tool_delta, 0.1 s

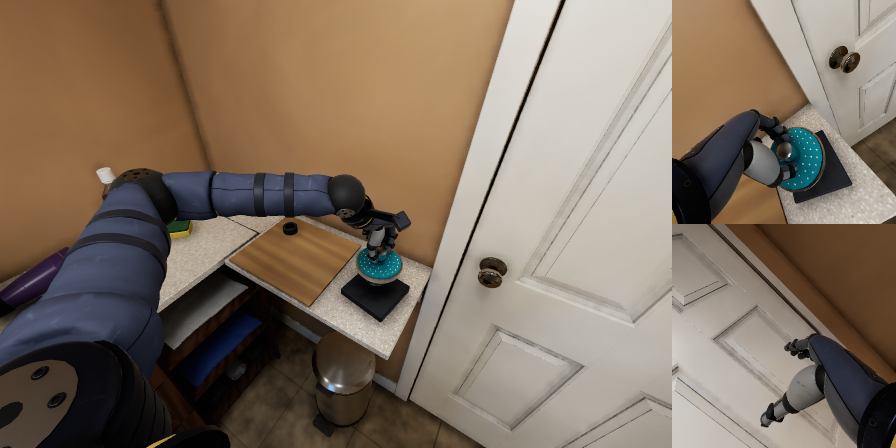R 588 123 89, 35 -2 94, 92 -18 -35, 96, tips 15 -12 123, 21 106 124, 4 106 125, -13 107 122, -28 104 102. L 102 449 470, 6 100 -6, -62 -1 -78, 32, tips 15 -23 124, 24 -70 125, 7 -71 125, -10 -41 65, -22 -39 59. Base. Head 33 38. Camera 597, 0 61 79, 100 0 0

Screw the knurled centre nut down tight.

R500500500 L501499500504497451499t499500500i500501500m500500500r500500500l500500500 B500500500
